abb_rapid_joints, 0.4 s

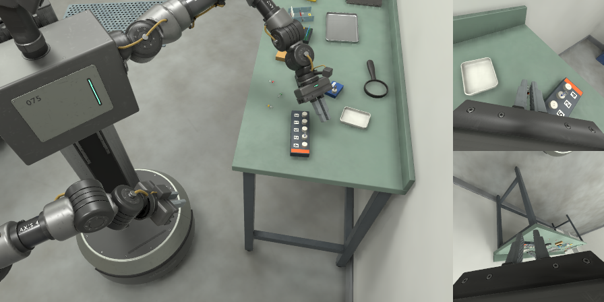R joints 88 8 -81 95 -60 11 82, 459 122 950, -17 62 -76, -98 -18 8, 20. L joints 46 104 -80 102 -6 5 -89, 438 672 882, 77 -4 -64, -5 -100 0, 8. Torso joints 659. Camera 938 11 1811, -50 29 -81, 55 83 -5
T_ROB_R: MoveAbsJ [88.1,8.1,-81.4,94.9,-59.9,11.0,81.7], vmax, fine, tool0;
T_ROB_R: g_MoveTo 20.5;
T_ROB_L: MoveAbsJ [46.0,104.4,-79.7,101.6,-5.9,5.0,-89.4], vmax, fine, tool0;
T_ROB_L: g_MoveTo 7.6;
Set_torso [659.1];

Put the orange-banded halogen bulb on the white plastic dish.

T_ROB_L: MoveAbsJ [46.0,98.5,-75.6,87.7,-11.1,0.5,-81.6], vmax, fine, tool0;
T_ROB_L: g_MoveTo 0.0;
